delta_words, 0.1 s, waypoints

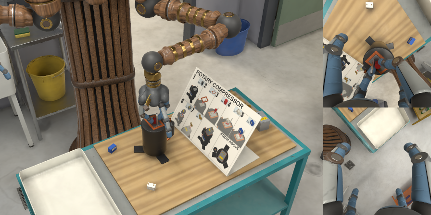R -682 915 1191, 19 96 -21, -80 3 -60, 195, tips 0 -110 179, 109 0 179, 0 109 179, -109 0 179. L -36 1150 1272, 2 100 -1, -86 1 -51, 16, tips 0 18 179, 116 0 177, 0 -18 179, -129 0 171. Base. Camera 1359, 0 65 76, 100 1 0

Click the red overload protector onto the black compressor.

R right 0 tipaway 0 L left 1 up 19 open 4t500502499i500500500m500497499r500500500 B500500500
